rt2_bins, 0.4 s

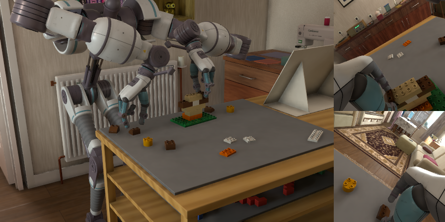R 623 -196 55, 1 0 -100, -3 -100 0, 22, tips 21 28 154, 22 88 155, 8 54 93. L 648 107 116, 2 -1 -100, -100 -2 -2, 12, tips 21 -36 153, 23 -81 154, 9 -56 79. Base. Camera 1788 -888 546, -77 55 -32, 59 81 -2

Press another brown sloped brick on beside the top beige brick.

0 128 128 116 128 128 128 208 128 128 128 128 128 128 128 128 128 128 128 126 128 128 128 255 128 128 128 128 128 128 128 128 128 128 128 128
